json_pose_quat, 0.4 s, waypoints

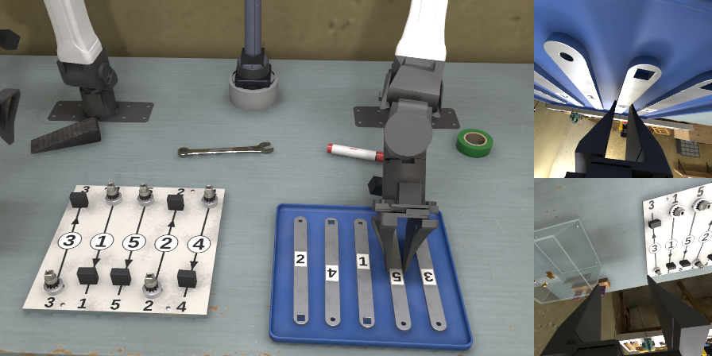R 369 -353 991, 26 0 -97, 2 100 1, 75. L 449 230 837, 69 -1 -72, 2 100 0, 22. Camera 992 74 1468, -75 -4 -66, -4 100 -1
{"right": {"position": [0.369, -0.353, 0.991], "rotation": [0.130, 0.011, 0.991, 0.002], "gripper": 0.075}, "left": {"position": [0.449, 0.230, 0.837], "rotation": [0.373, 0.012, 0.928, -0.003], "gripper": 0.022}}

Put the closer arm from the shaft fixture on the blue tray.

{"left": {"position": [0.445, 0.230, 0.841], "rotation": [0.369, 0.013, 0.929, -0.004], "gripper": 0.034}}
